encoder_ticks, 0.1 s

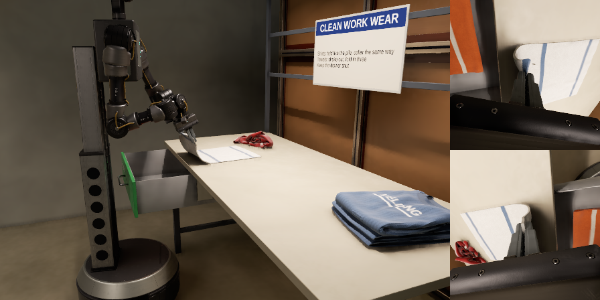R joints -10 -6 -4 124 -48 -93 -53, 384 -145 952, 37 8 -93, -91 -19 -37, 3. L joints 22 27 -83 126 20 -101 156, 332 102 952, 37 1 -93, 93 4 37, 3. Torso joints 945. Base. Camera 267 -1898 1340, 15 96 -24, 99 -16 -1
1932,1985,2006,3456,1506,991,1441,3,2301,2351,1102,3481,2278,904,3824,3,945,0,0,2048

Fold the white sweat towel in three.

1925,1987,2002,3468,1504,989,1446,0,2311,2355,1084,3491,2262,897,3856,0,945,-33,0,2048
